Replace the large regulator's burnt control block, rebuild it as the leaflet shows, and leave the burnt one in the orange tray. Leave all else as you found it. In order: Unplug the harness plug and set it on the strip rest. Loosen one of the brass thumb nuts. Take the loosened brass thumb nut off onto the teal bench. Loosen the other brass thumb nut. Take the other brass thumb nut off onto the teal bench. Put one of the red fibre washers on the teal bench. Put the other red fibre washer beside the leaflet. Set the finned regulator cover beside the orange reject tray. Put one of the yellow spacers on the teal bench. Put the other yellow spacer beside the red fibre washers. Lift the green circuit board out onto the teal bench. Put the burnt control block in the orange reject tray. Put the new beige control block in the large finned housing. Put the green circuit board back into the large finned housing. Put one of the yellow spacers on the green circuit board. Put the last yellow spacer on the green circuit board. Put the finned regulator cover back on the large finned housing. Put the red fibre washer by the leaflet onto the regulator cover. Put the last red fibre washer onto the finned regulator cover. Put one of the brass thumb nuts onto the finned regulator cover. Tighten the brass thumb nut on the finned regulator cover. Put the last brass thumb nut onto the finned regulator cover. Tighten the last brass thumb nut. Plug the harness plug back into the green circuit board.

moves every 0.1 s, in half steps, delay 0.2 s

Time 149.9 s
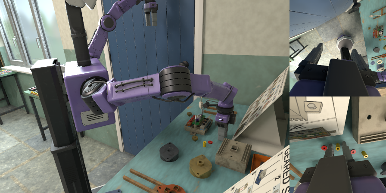C522 R577637436500600500442500418028e518550386 L508516578500600500534500406094e444506547

hold
hold
R500476500
R500450500
R500418500e486470488
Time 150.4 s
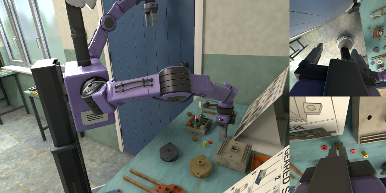C522 R577637436500600500442500418013e518550386 L508516578500600500534500406094e444506547

R498402502500498500500e484468487
R494400511498492500500e486466496
R490416523498480500500
R484444548498448500500
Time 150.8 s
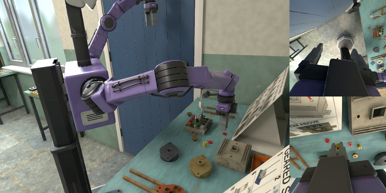C522 R577621436500600501443501418013e516545384 L508516577500600500534500406094e444506547

R477470571500414502500
R472490591500392502500e518512537
R469498596500384500500e522520542
R466500598500384500500e521520546
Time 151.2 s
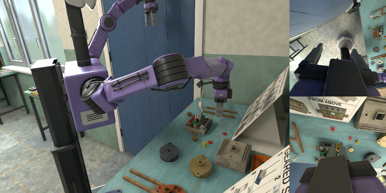C522 R574611446500600500479500402013e515540387 L508516577500600500534500406094e444506547

R466500598500386500500e520518552
R470500590500392500500e518518551
R473502579502406500500e515520545
R481508554502436500500
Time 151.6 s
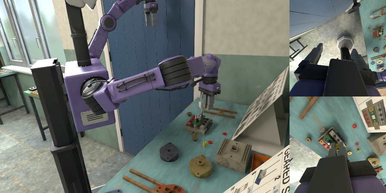C522 R567611465500600499553499415013e519544396 L508516577500600500534500406094e444506547

R489514531502464500500
R496512512
R497506504500496500500
R500500500
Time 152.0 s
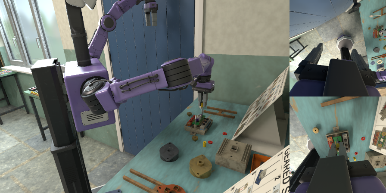C522 R564613475500600500582500442013e521547403 L508516578500600500534500406094e444506547

hold
hold
R500502500
R500504498
R500508498
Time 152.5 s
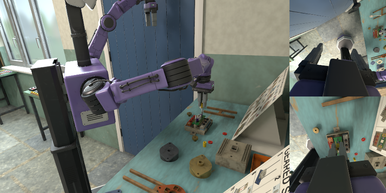C522 R564613475500600500582500443013e522547403 L508516578500600500534500406094e444506547

R500512500
R500514500
R500512500
R500512500
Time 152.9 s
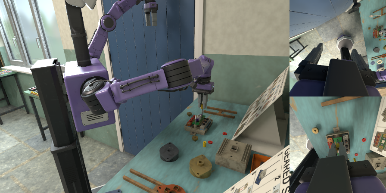C522 R564615475500600500582500443013e522548403 L508516578500600500534500406094e444506547

R500512500
R498514500
R498512500
R500512500
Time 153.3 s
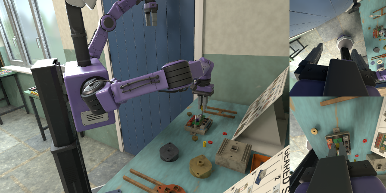C522 R564617475500600500582500443013e522549404 L508516578500600500534500406094e444506547

R500512500
R500514500
R500514500
R500512500
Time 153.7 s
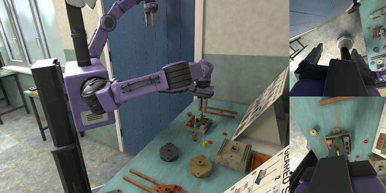C522 R564620475500600500582500443013e522550404 L508516578500600500534500406094e444506547

R500512500
R500512500
R500512500
R500512500e502512498
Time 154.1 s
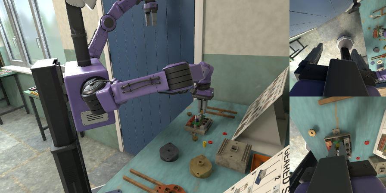C522 R564622475500600500582500443013e522551404 L508516578500600500534500406094e444506547

R500514500
R500512500
hold
hold
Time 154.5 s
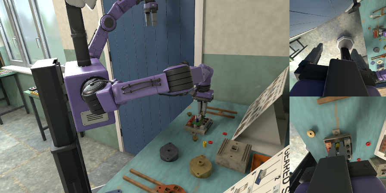C522 R564625475500600500582500443013e523552404 L508516578500600500534500406094e444506547

hold
R498500500500500500517
hold
hold
hold
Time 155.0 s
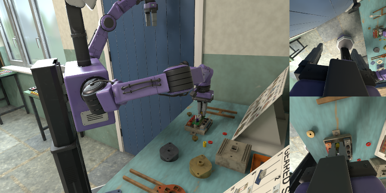C522 R564625475500600500582500443022e523553404 L508516578500600500534500406094e444506547

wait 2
R500472500
R500442498
R499412494e489462490
R495404483e487462480
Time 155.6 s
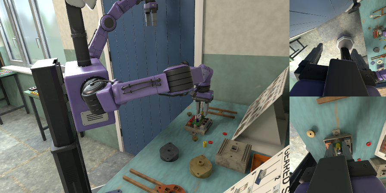C522 R564624475500600500582500443030e523552404 L508516578500600500534500406094e444506547

R489424454e483470453
R484456423e477482426
R480482396e471496402
R476496383e462504393
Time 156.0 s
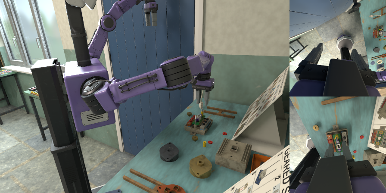C522 R563608471500600500582500443030e520545399 L508516578500600500534500406094e444506547

R475500377e456514392
R473502376e450522395
R475506379e445530402
R475516387e443534412
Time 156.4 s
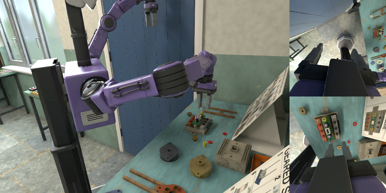C522 R559605450501600501582500443030e514545379 L508516577500600500534500406094e444506547

R481540412e457540437
R487566441
R494588471
R498596490
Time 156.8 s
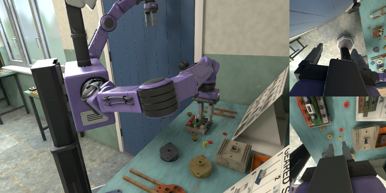C522 R555608429501600501582500443030e503552362 L508516577500600500534500406094e444506547

R498584498
R498562500
R500534500
hold
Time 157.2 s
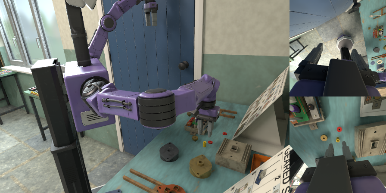C522 R554625426500600500582500443030e503557361 L508516578500600500534500406094e444506547

R500502500
hold
hold
R500514500
R500530500
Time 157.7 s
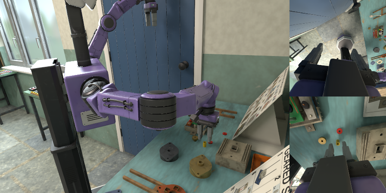C522 R554629426500600500582500443030e503558361 L508516578500600500534500406094e444506547

R500538500
R500534500
R498524500
hold
